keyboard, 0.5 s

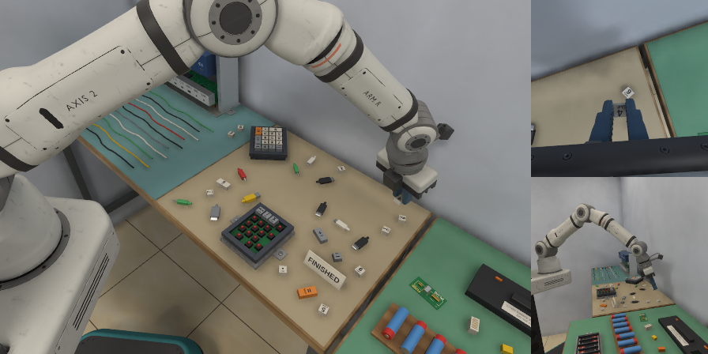R 319 575 553, 27 94 19, 56 1 -83, 15. Base. Camera 1479, 3 69 72, 100 -4 0

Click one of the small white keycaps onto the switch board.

> a77 r2 s34 e38 x4
